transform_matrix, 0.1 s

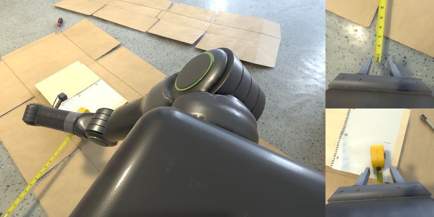R 621 -215 103, 3 -42 -91, -100 -9 1, 58. L 584 198 73, 2 -26 -97, -100 -8 0, 46. Camera 88 -62 799, 26 -49 -83, -88 -48 0
right matrix: 0.081 -0.996 0.031 0.621 -0.902 -0.087 -0.423 -0.215 0.424 0.006 -0.905 0.103; gripper: 0.058
left matrix: 0.079 -0.997 0.020 0.584 -0.963 -0.081 -0.257 0.198 0.258 0.001 -0.966 0.073; gripper: 0.046

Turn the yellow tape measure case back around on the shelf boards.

right matrix: 0.082 -0.996 0.031 0.621 -0.902 -0.087 -0.423 -0.232 0.424 0.006 -0.906 0.096
left matrix: 0.078 -0.997 0.020 0.585 -0.963 -0.080 -0.257 0.198 0.258 0.001 -0.966 0.108
